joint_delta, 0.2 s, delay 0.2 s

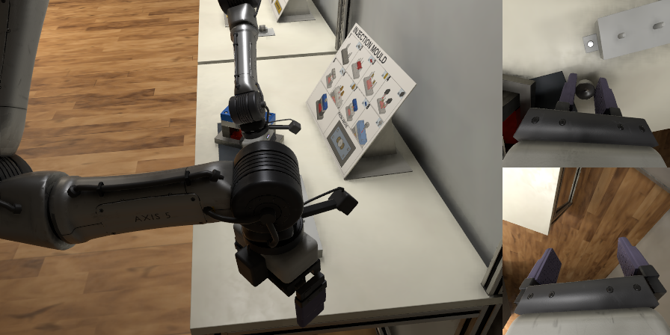R joints -20 35 11 115 38 -92 141, 308 -429 275, 9 4 -100, 71 -70 3, 94. L joints 20 30 -95 86 0 -53 -98, 243 130 41, 28 -6 -96, -22 -98 0, 31. Torso joints 754. Base. Camera 327 -777 738, -11 78 -61, 99 11 -4

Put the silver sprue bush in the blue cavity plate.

R501500499500500500500500 L504512500530505482497469 B500500500
